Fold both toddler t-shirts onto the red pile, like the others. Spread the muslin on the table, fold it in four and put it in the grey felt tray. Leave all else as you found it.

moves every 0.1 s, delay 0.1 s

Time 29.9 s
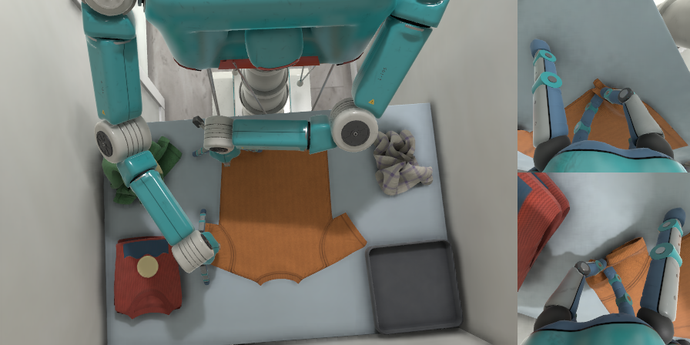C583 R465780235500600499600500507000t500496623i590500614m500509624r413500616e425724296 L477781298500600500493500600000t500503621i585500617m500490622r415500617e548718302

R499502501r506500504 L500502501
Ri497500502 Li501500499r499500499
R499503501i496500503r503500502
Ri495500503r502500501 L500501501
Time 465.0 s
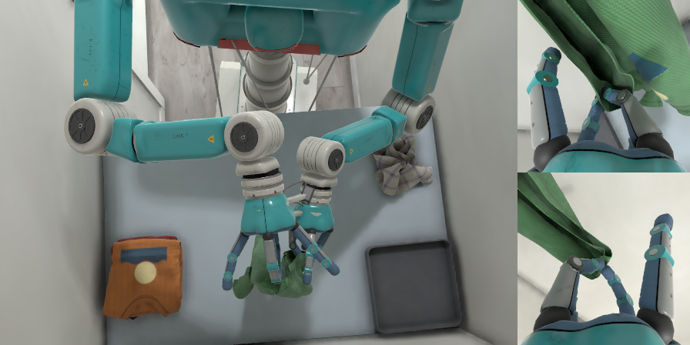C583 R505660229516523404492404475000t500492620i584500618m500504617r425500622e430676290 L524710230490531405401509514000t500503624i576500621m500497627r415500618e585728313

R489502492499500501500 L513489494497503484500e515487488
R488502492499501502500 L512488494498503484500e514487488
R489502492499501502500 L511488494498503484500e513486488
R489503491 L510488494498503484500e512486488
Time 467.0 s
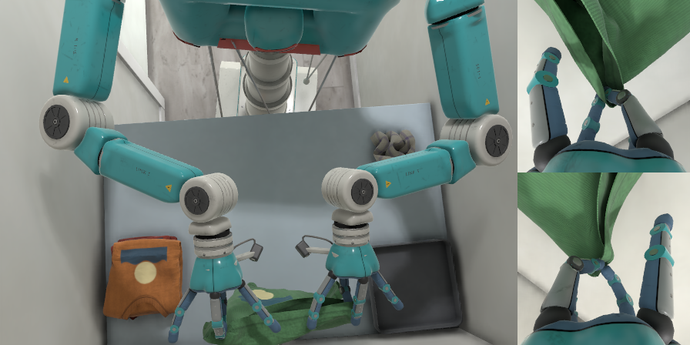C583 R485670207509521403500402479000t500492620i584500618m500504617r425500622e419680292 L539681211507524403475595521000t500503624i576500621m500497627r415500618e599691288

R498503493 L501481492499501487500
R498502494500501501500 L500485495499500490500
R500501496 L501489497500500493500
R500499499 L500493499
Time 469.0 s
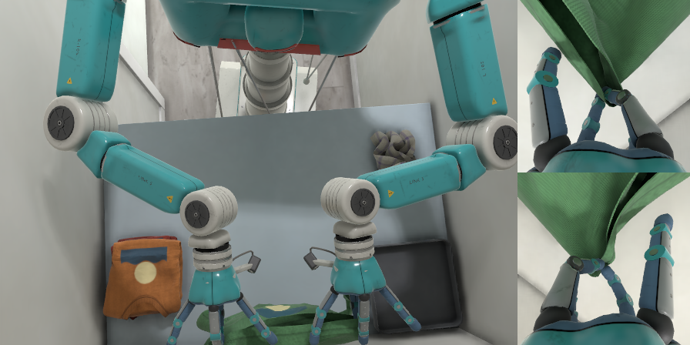C583 R484672203507521402502402479000t500492620i584500618m500504617r425500622e421680292 L539672207511521403498598521000t500503624i576500621m500497627r415500618e597682285

hold
hold
hold
hold
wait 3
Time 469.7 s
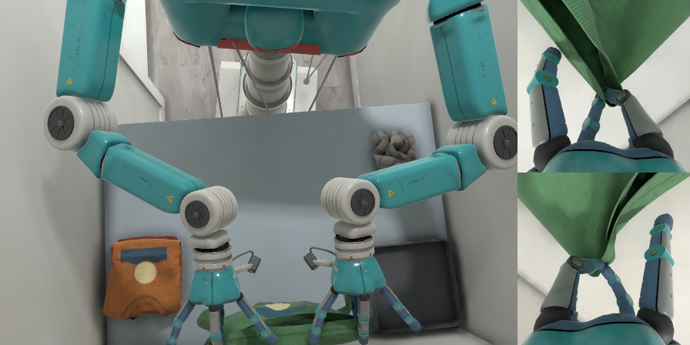C583 R484672203507521402502402479000t500492620i584500618m500504617r425500622e421680292 L539672207511521403498598521000t500503624i576500621m500497627r415500618e597682285

hold
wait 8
Le495510501
L499498501e489525504
Le483533506
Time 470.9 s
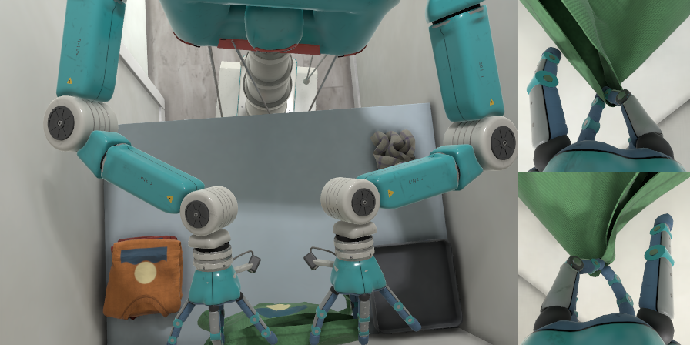C583 R484672203507521402502402479000t500492620i584500618m500504617r425500622e421680292 L539672207511521403497598521000t500503624i576500621m500497627r415500618e595687286

Le479534508
L500498502e477533510
Le474531511
Le471529512
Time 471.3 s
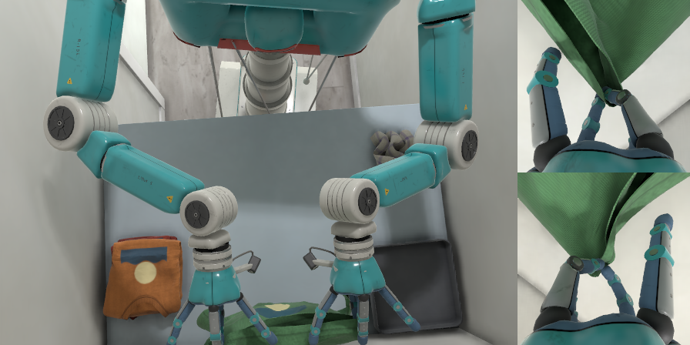C583 R484672203507521402502402479000t500492620i584500618m500504617r425500622e421680292 L539672207511521403497598521000t500503624i576500621m500497627r415500618e585701289

Le469526513
L499498501e468523513
Le477515509
hold
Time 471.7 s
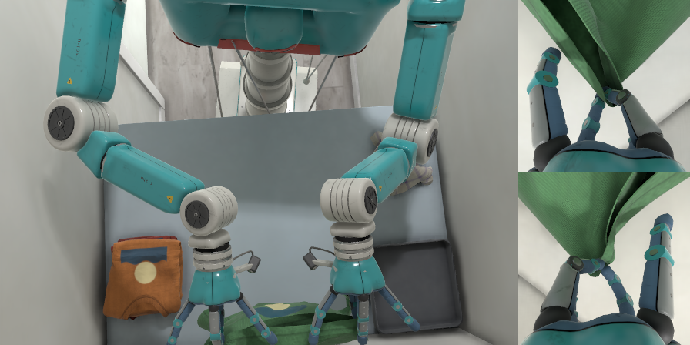C583 R484672203507521402502402479000t500492620i584500618m500504617r425500622e421680292 L539672207511521403498598521000t500503624i576500621m500497627r415500618e573710294

hold
hold
L500499502
hold
hold
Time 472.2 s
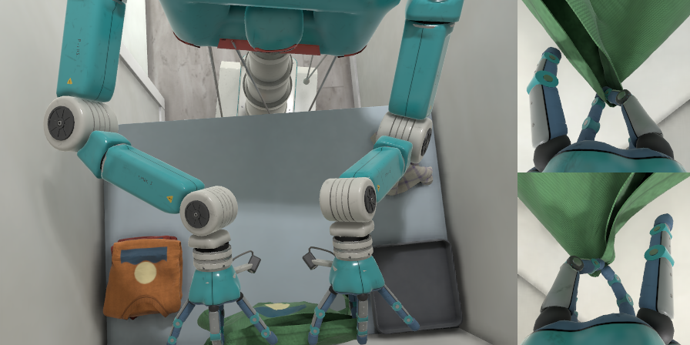C583 R484672203507521402502402479000t500492620i584500618m500504617r425500622e421680292 L539672207511521403498598521000t500503624i576500621m500497627r415500618e572710294

hold
hold
Re506514503 L500498501
R501498501e514526505
Re518531507
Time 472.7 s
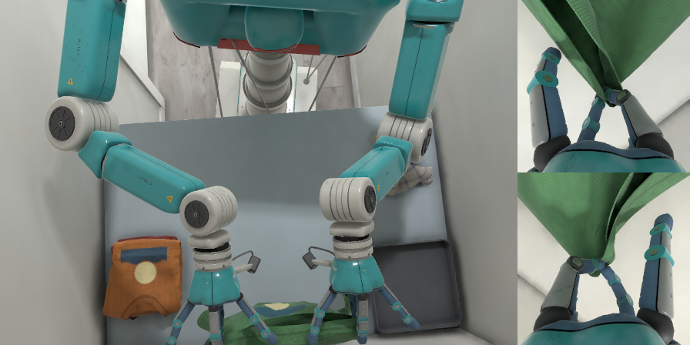C583 R484672203507521402502402479000t500492620i584500618m500504617r425500622e422682292 L539672207511521403498598521000t500503624i576500621m500497627r415500618e572710294

R501499501e520530508
R500499502499500500500e523528509
Re525526510
Re527523510
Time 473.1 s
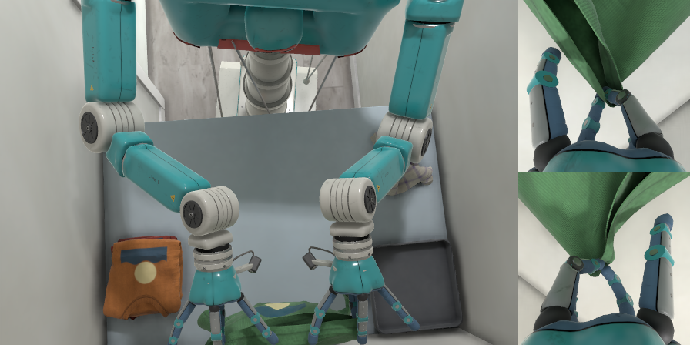C583 R484672203507521402501402479000t500492620i584500618m500504617r425500622e433697297 L539672207511521403498598521000t500503624i576500621m500497627r415500618e572710294

R501499501e529520511
Re524514509
hold
hold
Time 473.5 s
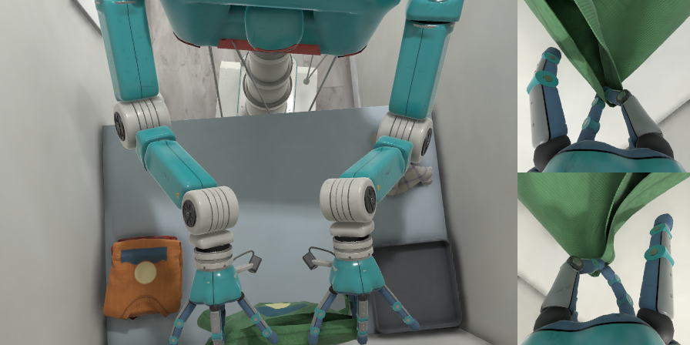C583 R485672203507520402501402480000t500492620i584500618m500504617r425500622e442703300 L539672207511521403497598521000t500503624i576500621m500497627r415500618e572710294

hold
hold
hold
hold
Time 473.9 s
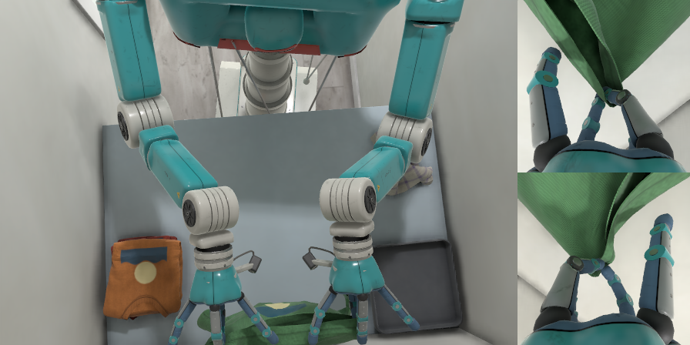C583 R484672203507520402501402480000t500492620i584500618m500504617r425500622e442703300 L539672207511521403498598521000t500503624i576500621m500497627r415500618e572710294

hold
hold
hold
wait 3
R499504496 L501504496500501500500
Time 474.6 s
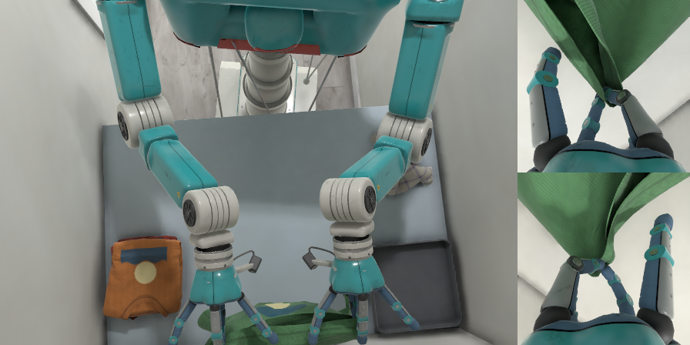C583 R484672203507520402501402480000t500492620i584500618m500504617r425500622e442703300 L539672207511521403498598521000t500503624i576500621m500497627r415500618e572710294

R499510491 L502510491
R499518486 L504518486500501500500
R499524484 L504523484499502500500
R499528487 L503527487499502500500
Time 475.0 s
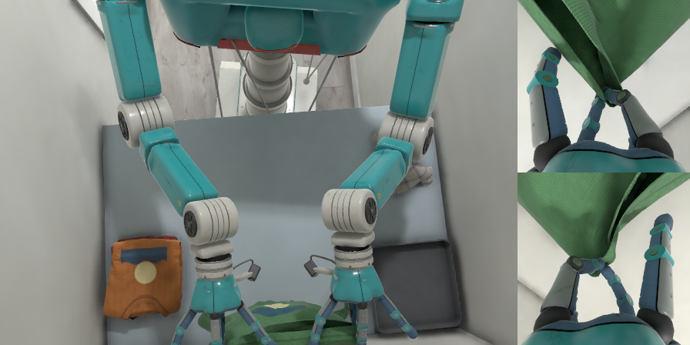C583 R484678198507520402501402480000t500492620i584500618m500504617r425500622e442704300 L540678202510521403498598521000t500503624i576500621m500497627r415500618e574711295

R500528492 L502529493500502500500
R499527502503499500500 L501527502503502500500
R499525512506499500500 L500525511505501500500
R498523523507500501500 L498522523507500501500
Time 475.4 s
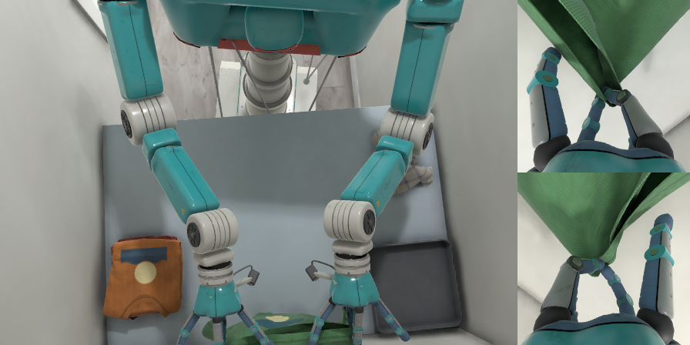C583 R484691195508523403501403477000t500492620i584500618m500504617r425500622e443707302 L541691199507524403498597524000t500503624i576500621m500497627r415500618e576716299

R498521531507500501500 L497521532508500501500
R498520535508500501500 L497520536508500500500
R498521536508500500500 L498521536507500500500
R498522534507500500500 L498522533507500501500
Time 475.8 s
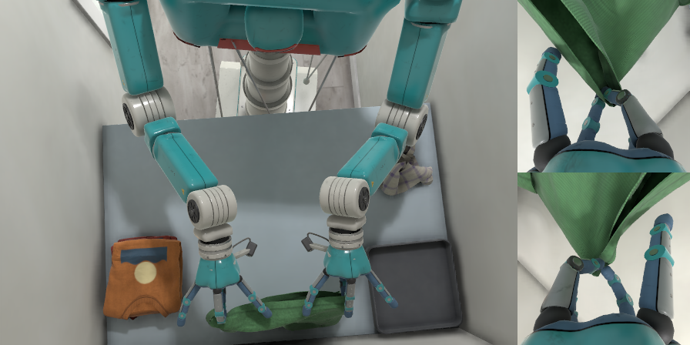C583 R483703210508536407502407465000t500492620i584500618m500504617r425500622e440719311 L540703215507536407498593535000t500503623i576500621m500497627r415500618e576725308

R498522531507500501500 L498522531508500501500e502514518
R498522529508500501500 L498522529508500500500e503512517
R498523528508500501500 L498523528507500500500e502512519
R498523528507500501500t500525478 L498523529507500501500e500513520
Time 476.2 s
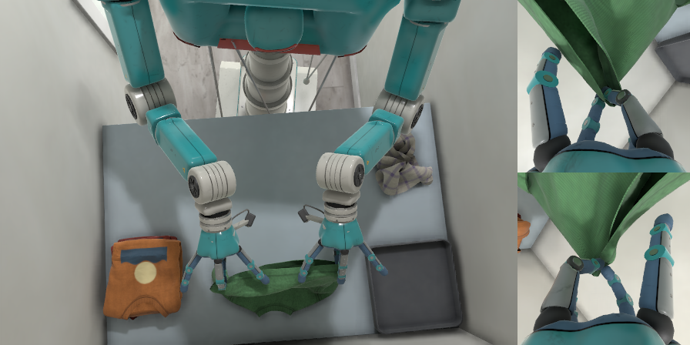C583 R481713223507546411503411454000t500492620i584500618m500503617r425500622e439726319 L539713227506546411497589546000t500503623i576500621m500497627r415500618e577731316

R498523529507500501500 L498523529507500501500e500512520
R498523529507500500500m500470470 L498523528508500501500
R499523528507500500500 L498522528508500500500
R499523528508500501500e495511518 L498523529507500500500
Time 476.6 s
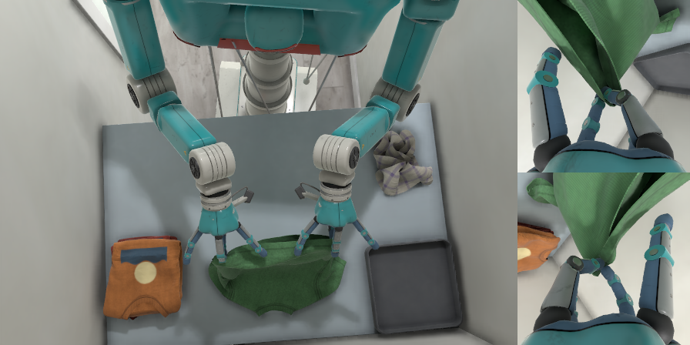C583 R481724235507555417504416445000t500492620i584500618m500503617r425500622e437732328 L538724240506556417496583556000t500503623i576500621m500497627r415500618e577736325

R498523528508500501500e495510518 L498523528507499501500t500467468
R498523528507500501500e496511520 L498523528507499501500
R498523528507501500500e497511521 L498523528507500500500
R498523528508500500500 L498523529508500500500
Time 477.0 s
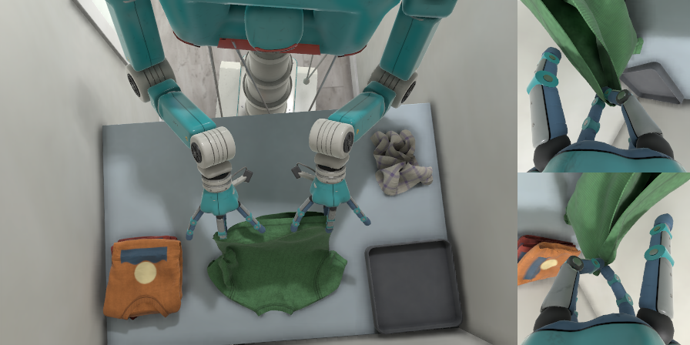C583 R480735247506564423505423436000t500492620i584500618m500503617r425500622e435737337 L537735252506564423495577564000t500503623i576500621m500497627r415500618e577740335

R498523528508500501500 L498522529508500501500
R498523529508500501500 L498522528508500501500
R498523529508500501500 L498523528508500501500
R498523528508500501500 L498522528508500501500
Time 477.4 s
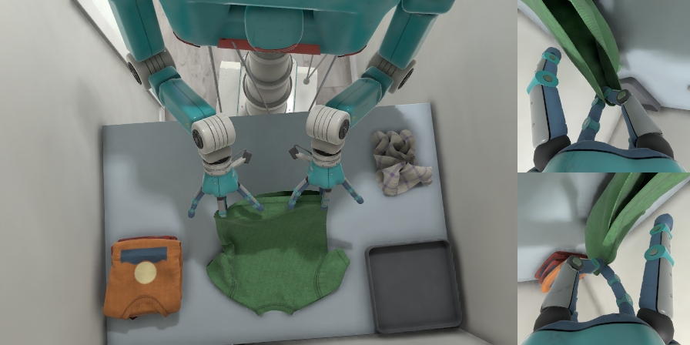C583 R479746260505573432506431428000t500492620i584500618m500503617r425500622e434741346 L536746264505573432494569572000t500503623i576500621m500497627r415500618e577743346

R498523528508500500500 L498523528508500500500
R498523528508500500500 L498523528508500500500e504503520
R499523528508500501500 L498523529509500501500
R499522529508500501500 L498523529509500501500
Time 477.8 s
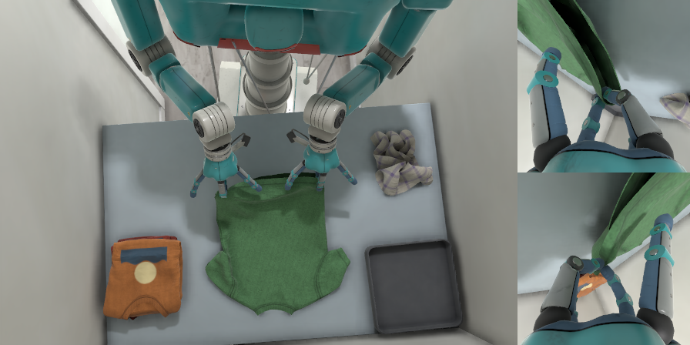C583 R478757272505580441506440420000t500492620i584500618m500503617r425500622e433743355 L535756276504581441494559581000t500502623i575500621m500497627r415500618e578744355

R498522529509500501500 L497522529508500500500
R497522529509500501500 L497521529508500500500
R497521529508500500500 L498521529508500501500
R498520530508500500500 L497520530508500501500
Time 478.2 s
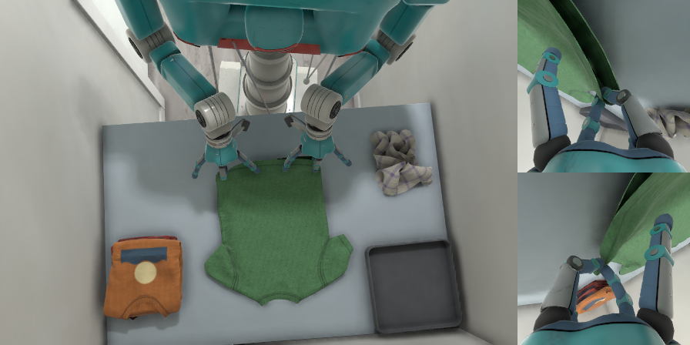C583 R477767285504587451506451413000t500492620i584500618m500503617r425500622e432744365 L534767289504587451493549587000t500502623i575500621m500496627r415500618e579745365

R498519531509500501500 L498519530509500501500
R498517529509500501500e495500516 L498517529509500501500
R498515525508500501500 L498515525508500501500
R499511519506500500500 L499511519506500500500
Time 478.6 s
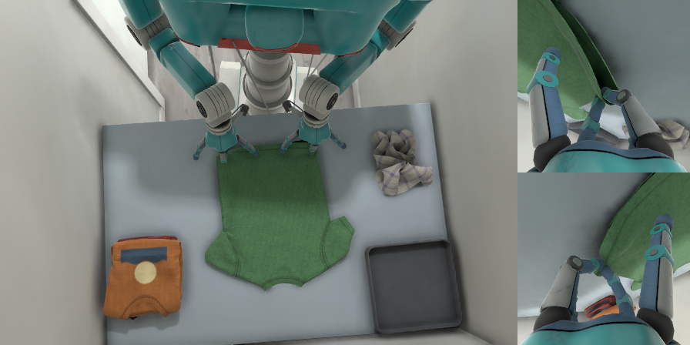C583 R476775297503593462507462408000t500492620i584500618m500503617r425500622e430745372 L533775302503593463493537592000t500502623i575500621m500496627r415500618e579744373

R500507513504500500500 L499507513504500500500
R500502507 L499502507
R499500502
hold
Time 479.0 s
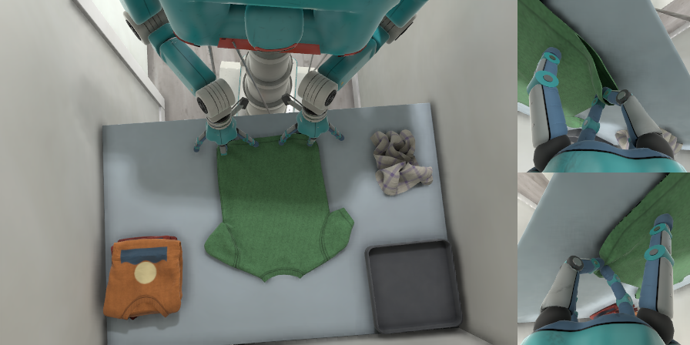C583 R476777301503594465507465406000t500492620i584500618m500502617r425500622e430745374 L533777305503594466493534594000t500502623i575500621m500496627r415500618e579744375

hold
L500499500
hold
hold
R500500499
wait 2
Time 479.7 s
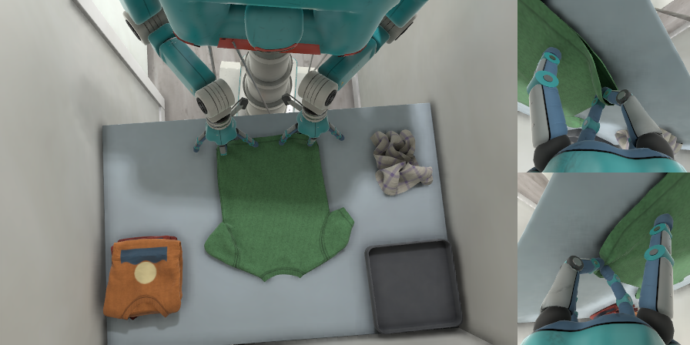C583 R476777300503594466507465406000t500492620i584500618m500502617r425500622e430745374 L533777305503594466493534594000t500502623i575500621m500496627r415500618e579744375

Lm500552441
hold
hold
hold
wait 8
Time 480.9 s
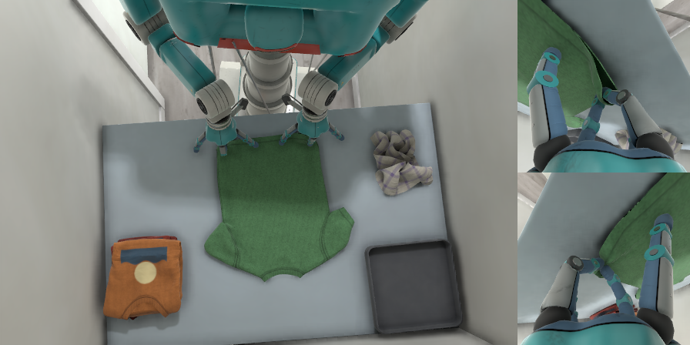C583 R476777300503594465507465406000t500492620i584500618m500502617r425500622e430745374 L533777305503594466493534594000t500502623i575500621m500496627r415500618e579744375

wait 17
Lt500468469
hold
hold
hold
hold
hold
hold
hold
hold
